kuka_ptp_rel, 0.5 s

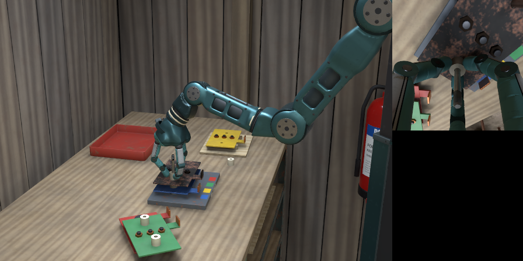R joints 56 26 81 15 -70 156, 390 -403 928, 0 0 -100, -85 53 0, 17, tips 0 -18 151, 15 8 151, -14 8 151. Torso joints 771. Base. Camera 1003 840 1555, -45 -82 -34, -87 49 0

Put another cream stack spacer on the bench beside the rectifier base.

PTP_REL {A1 0.00, A2 1.37, A3 5.57, A4 -0.53, A5 -6.70, A6 1.90}
GRIP(2.6)
